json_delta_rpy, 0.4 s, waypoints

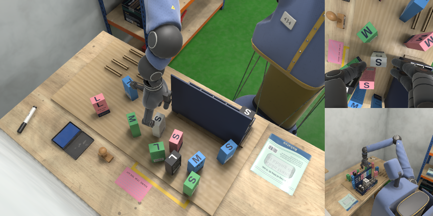R 771 -94 1064, 0 0 -100, -89 -45 0, 66, tips 0 -45 176, 15 43 178, -15 43 178. Base. Camera 1016 328 1916, -28 -43 -86, -80 60 -5

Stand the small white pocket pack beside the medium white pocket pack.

{"arm": {"position": {"x": -0.2, "y": 0.9, "z": -21.8}, "grip": 0.40, "thumb": {"thumb_x": 0.0, "thumb_y": 4.0, "thumb_z": 0.0}, "index": {"index_x": 0.0, "index_y": -4.0, "index_z": 0.0}, "middle": {"middle_x": 0.0, "middle_y": -4.0, "middle_z": 0.0}}}
